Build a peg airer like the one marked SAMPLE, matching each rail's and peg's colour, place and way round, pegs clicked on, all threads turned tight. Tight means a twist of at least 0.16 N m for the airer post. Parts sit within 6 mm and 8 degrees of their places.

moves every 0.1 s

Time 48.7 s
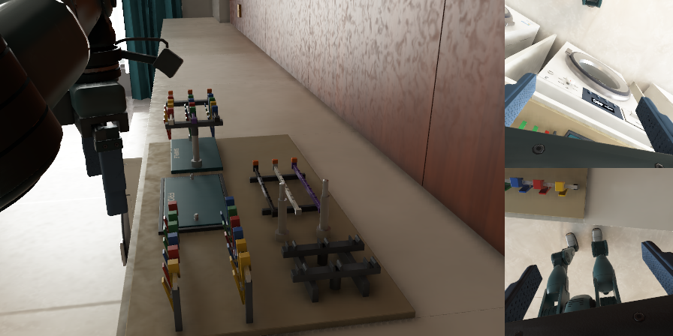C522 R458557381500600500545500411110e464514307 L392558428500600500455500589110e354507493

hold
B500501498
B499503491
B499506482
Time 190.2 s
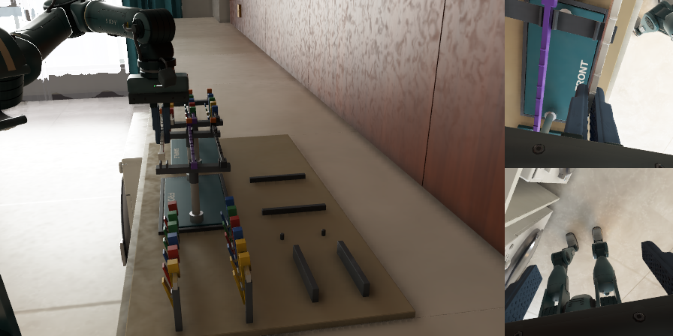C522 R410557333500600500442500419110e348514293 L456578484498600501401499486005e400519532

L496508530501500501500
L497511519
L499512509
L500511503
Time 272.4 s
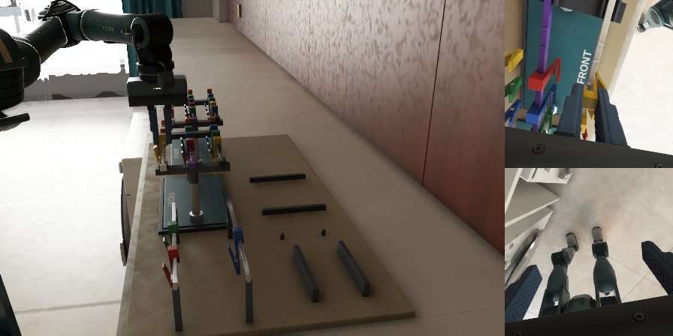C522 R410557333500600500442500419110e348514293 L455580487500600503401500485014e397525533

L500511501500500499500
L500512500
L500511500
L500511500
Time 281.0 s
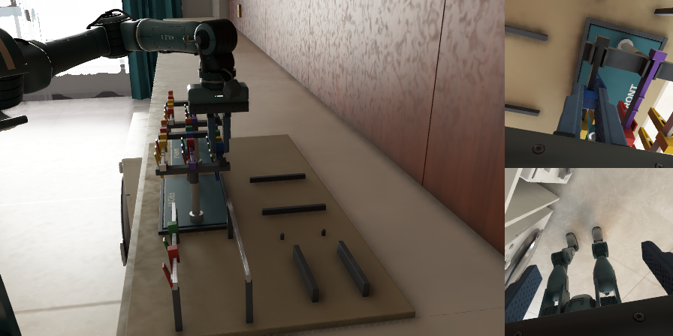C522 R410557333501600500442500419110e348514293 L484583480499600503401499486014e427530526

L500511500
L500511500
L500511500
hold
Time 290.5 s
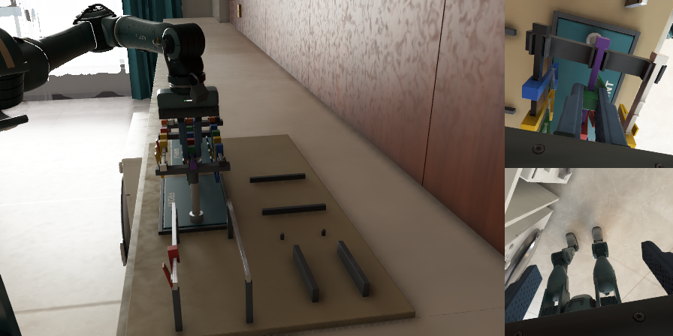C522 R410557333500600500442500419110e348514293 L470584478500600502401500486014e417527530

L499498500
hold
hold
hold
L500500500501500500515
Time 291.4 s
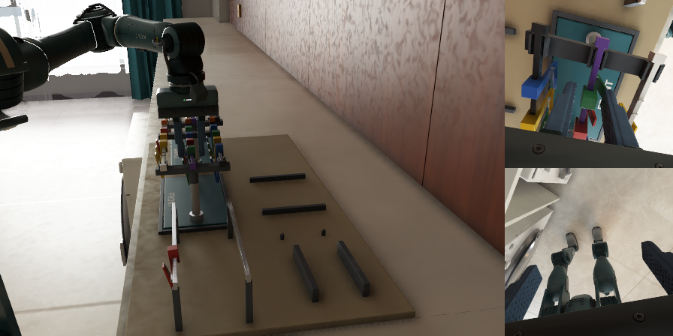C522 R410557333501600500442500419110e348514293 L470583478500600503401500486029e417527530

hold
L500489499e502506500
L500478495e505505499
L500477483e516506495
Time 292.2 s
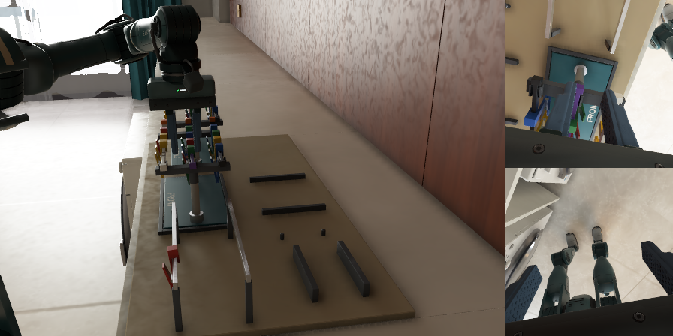C522 R410557333500600500442500419110e348514293 L470575457500600503401500486029e433533523

L500506445
L500506446
L500506446
L501506446
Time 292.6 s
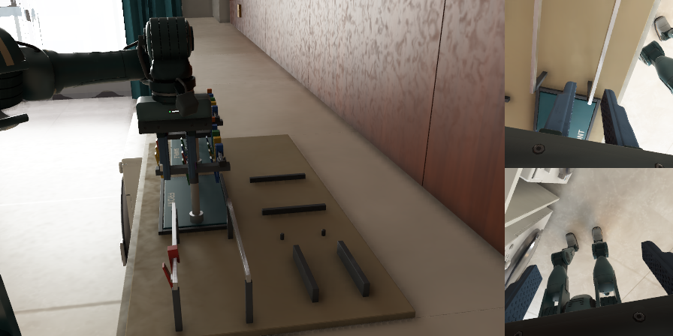C522 R410557333500600500442500419110e348514293 L470578434500600503401500486029e453542506

L501506446
L500507447e526507452
L500509450e520496459
L500516463e512494473
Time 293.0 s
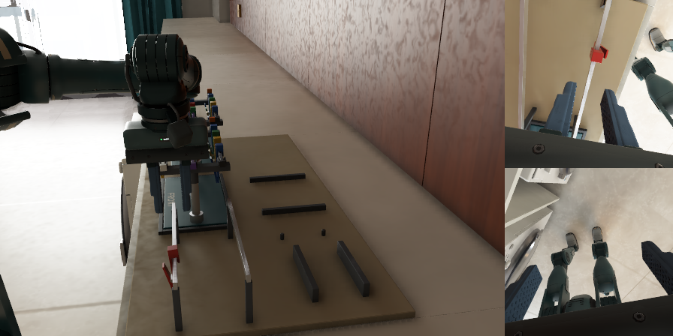C522 R410557333501600500442500419110e348514293 L471582412500600503401501486029e465545485

L500523476e506501484
L501522489
L501516496
L500508499
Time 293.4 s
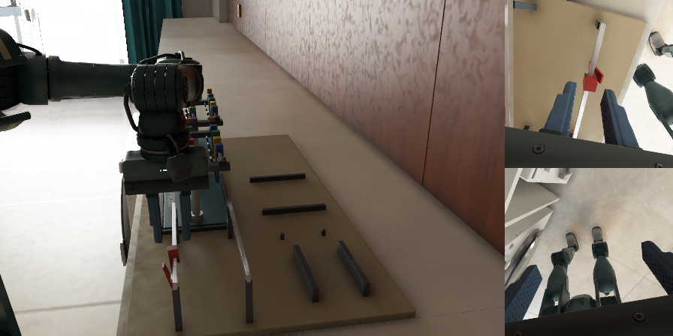C522 R410557333500600500442500419110e348514293 L471590407500600503401500486029e466546480

hold
hold
L499510501499499500500
L499519501
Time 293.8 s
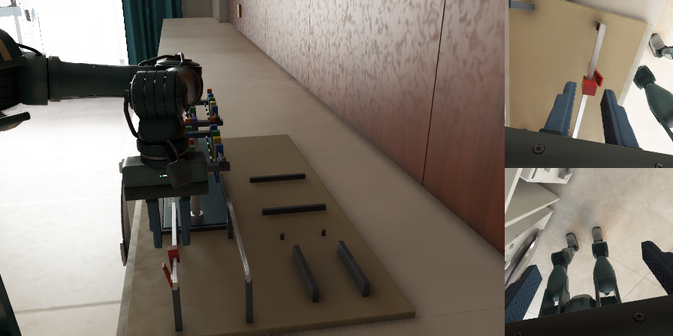C522 R410557333501600500442500419110e348514293 L470593407500600502401500485029e466547480

L500520501
L501515500500500499500
L500508500
hold
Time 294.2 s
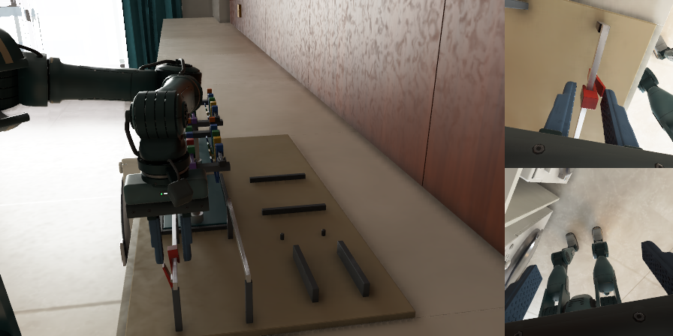C522 R410557333500600500442500419110e348514293 L470598408501600502401501485029e466549481

L500500500
L500500500500500500471
hold
L500500500
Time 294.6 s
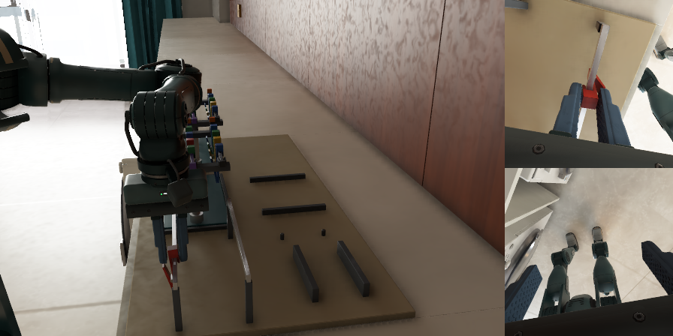C522 R410557333500600500442500419110e348514293 L470598408501600502401502485015e466549481

hold
hold
hold
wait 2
L499488500
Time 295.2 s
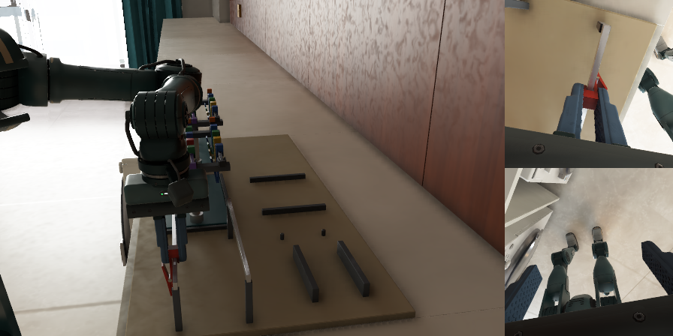C522 R410557333500600500442500419110e348514293 L470598408501600502401501485014e466549481

L499473500
L499458500499500500500
L499451503498500500500
L497456513497500500500
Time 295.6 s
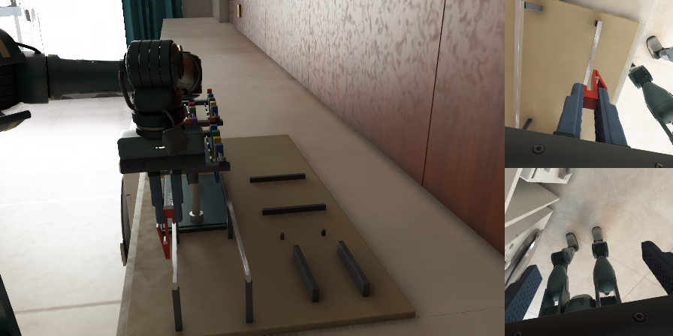C522 R410557333500600500442500419110e348514293 L470580408501600499401501485014e466544481

L494465526496500500500
L491476539496500500500
L489484547495500500500
L489488550495501500500
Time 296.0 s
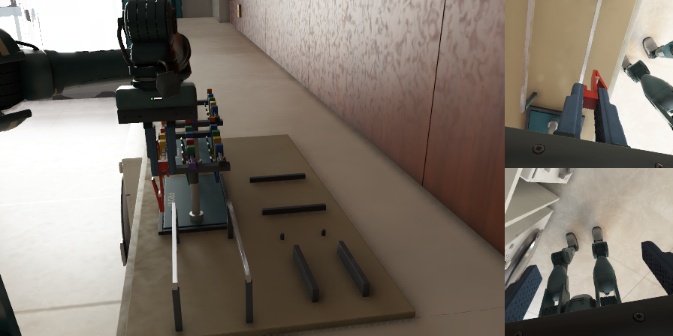C522 R410557333500600500442500419110e348514293 L466570426502600492401501485014e459540498

L489488551495501500500
L488488551496500500500
L488488552497500500500
L488489552
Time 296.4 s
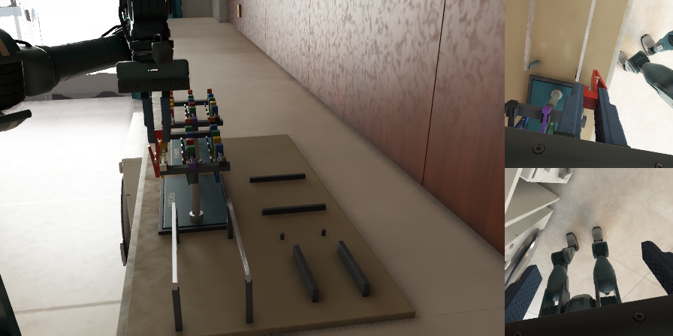C522 R410557333500600500442500419110e348514293 L462565445502599487401500486014e438535520

L488489553e445496532
L489491552500500501500
L490496549501500501500
L492509539505500501500e459493512
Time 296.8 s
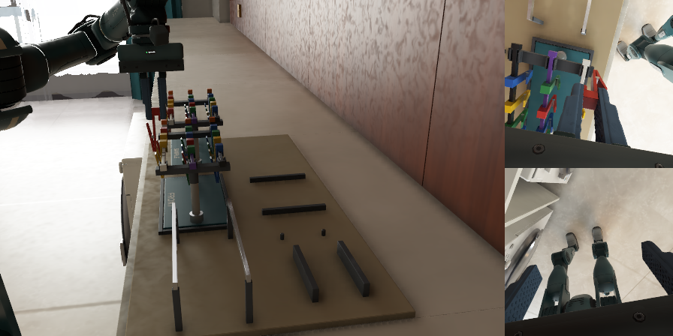C522 R410557333501600500442500419110e348514293 L456562470501599487401499486014e414534531

L494522529509500502500e472488506
L497533517511500502500e489490501
L499537507510500501500
L500530502
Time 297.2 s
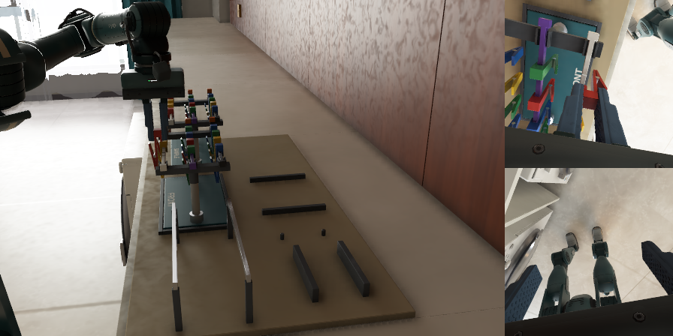C522 R410557333501600500442500419110e347514293 L455576476499600501401499486014e407530533

L500518501
L500508501
hold
hold
hold
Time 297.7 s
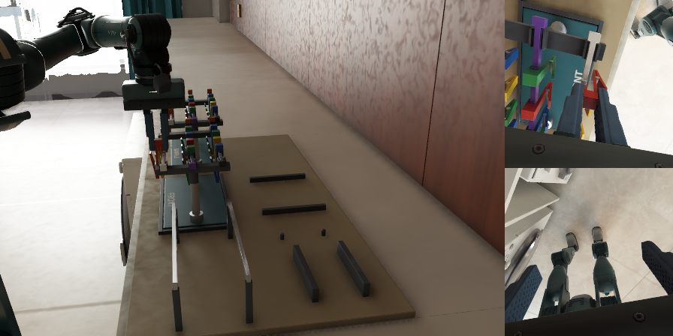C522 R410557333500600500442500419110e348514293 L455579476499600501401499486014e407530533

hold
L504500500501500499500
L507502500
L505506500501500499500
L502509500
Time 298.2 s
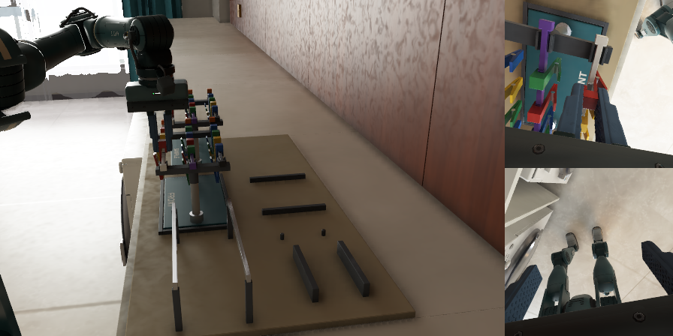C522 R410557333500600500442500419110e348514293 L457580476500600502401501486014e408530532

L500510500
L500511500
L500511500
L500510500
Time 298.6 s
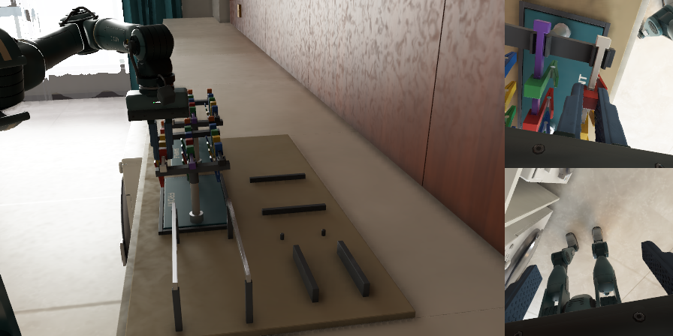C522 R410557333501600500442500419110e348514293 L457584476501600502401501486014e408529532

L500511500
L500510500
L500506500500500502500
L500502500
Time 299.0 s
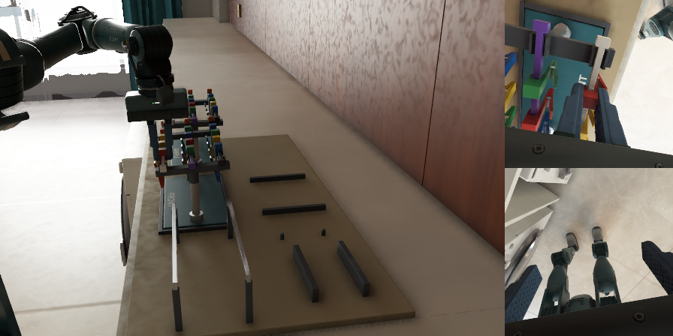C522 R410557333501600500442500419110e348514293 L456584476501600502401501486014e408529532

L500499500
L500497500
hold
hold
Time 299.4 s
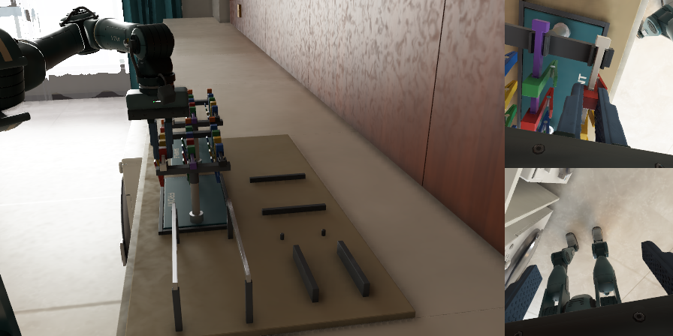C522 R410557333500600500442500419110e348514293 L457583476500600502401500486014e408529532

hold
L500500500500500500515
hold
hold
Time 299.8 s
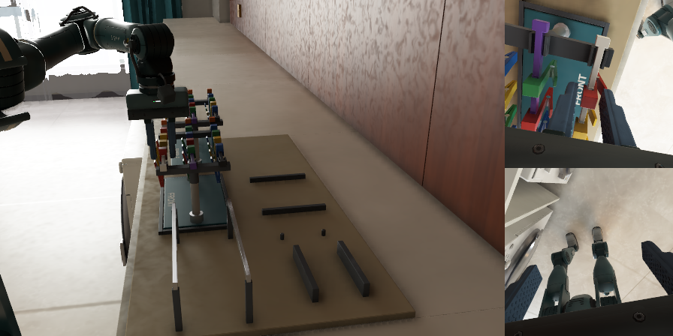C522 R410557333501600500442500419110e348514293 L457583476500600502401500486028e408529532

hold
hold
hold
L499489500
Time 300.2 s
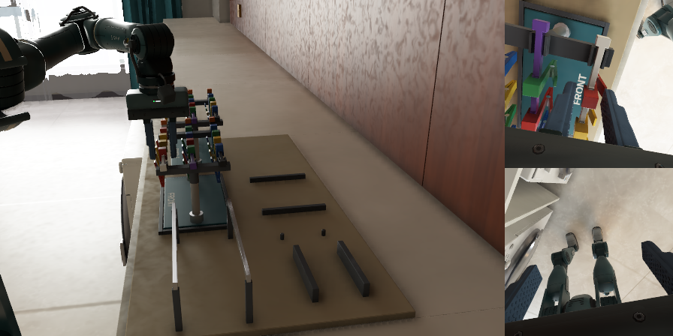C522 R410557333500600500442500419110e348514293 L456583476500600502401500486029e408529532

L499477499e503505500
L498465498
L497458495500500501540e512498497
L494456487500500501540e516488495
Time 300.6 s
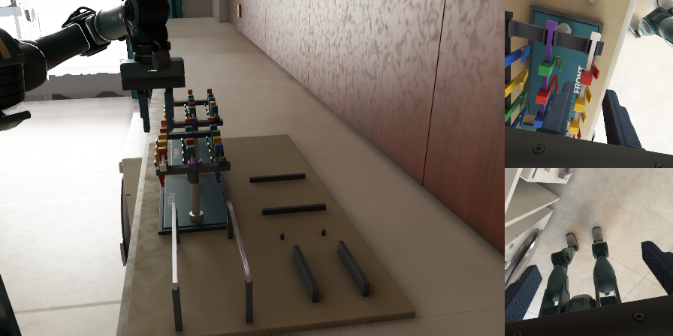C522 R410557333500600500442500419110e348514293 L456567475500600502401500486036e411530532

L490459480500500500540e519483492
L489466477500500500540e520483491
L490474478500500501540e521487491
L492483484500500501540e517492492
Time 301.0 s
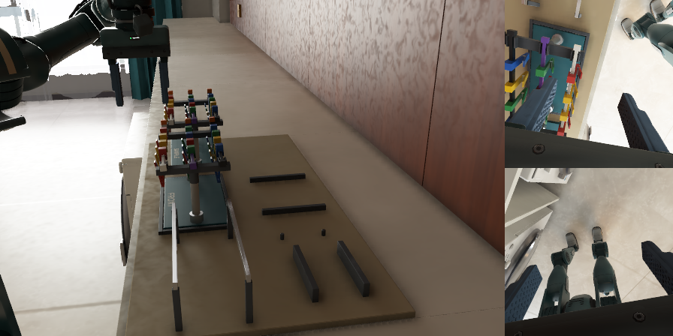C522 R410557333500600500442500419110e348514293 L452553465500600502401500486072e419523528

L495490490500500501540e509494496
L498496495499500500533e503497498
hold
L500500500500500500500
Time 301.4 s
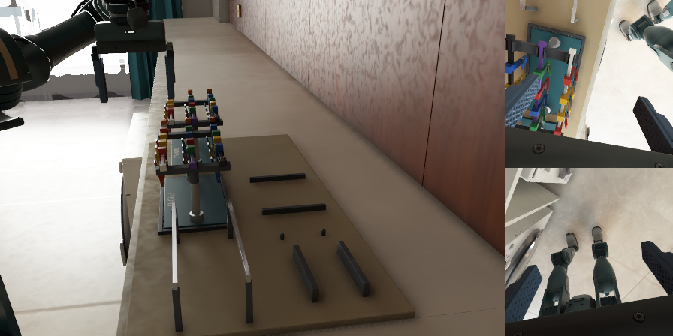C522 R410557333501600500442500419110e348514293 L451552464500600502401500486108e421522527

hold
hold
hold
hold
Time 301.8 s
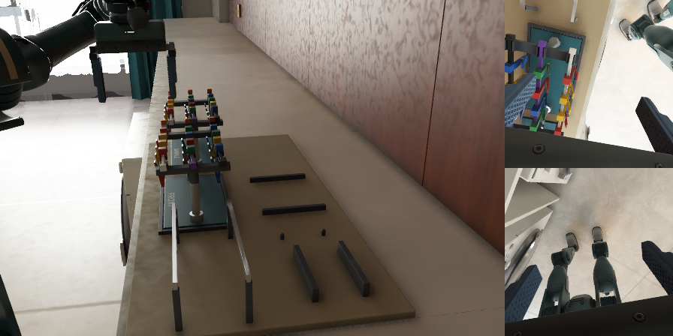C522 R410557333501600500442500419110e348514293 L451551464500600502401500486110e422522527

hold
hold
hold
hold
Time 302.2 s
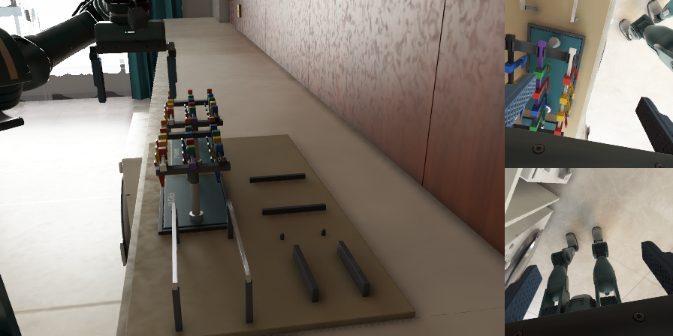C522 R410557333500600500442500419110e348514293 L451551464500600502401500486110e422522527

done
